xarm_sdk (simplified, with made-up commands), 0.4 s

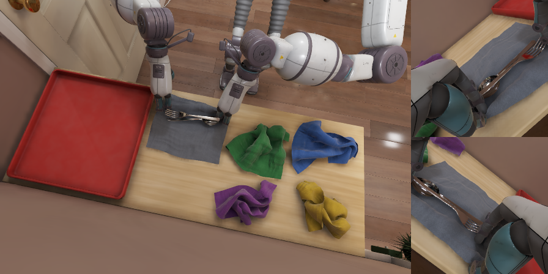R 627 -341 21, 1 0 -100, 100 7 1, 34, tips 21 31 153, 30 85 154, 6 85 154. L 650 -129 19, 0 0 -100, -97 25 0, 0, tips 21 -51 151, 30 -68 154, 6 -65 152. Base. Camera 980 -177 765, -29 -1 -96, -14 99 3
right.set_servo_cartesian([627.4, -341.3, 21.5, 179.5, 0.2, 93.9])
right.set_gripper_position(242)
right.move_thumb(20.9, 31.0, 153.2)
right.move_index(29.9, 85.1, 154.4)
right.move_middle(5.7, 85.3, 154.5)
left.set_servo_cartesian([649.7, -129.0, 19.5, 179.8, -0.3, -104.2])
left.set_gripper_position(0)
left.move_thumb(21.2, -51.3, 151.4)
left.move_index(30.3, -68.4, 153.7)
left.move_middle(6.2, -65.0, 152.0)
base.move(0.0, 0.0, 0.0)

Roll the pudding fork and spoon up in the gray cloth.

right.set_servo_cartesian([627.1, -341.9, 16.4, 179.6, 0.2, 93.9])
right.set_gripper_position(244)
right.move_thumb(21.0, 30.7, 153.2)
right.move_index(29.9, 85.0, 154.5)
right.move_middle(5.7, 85.2, 154.3)
left.set_servo_cartesian([649.6, -129.1, 17.2, 179.6, -0.2, -104.3])
left.move_thumb(24.1, -71.2, 143.1)
left.move_index(29.3, -53.4, 147.7)
left.move_middle(6.4, -62.3, 150.8)
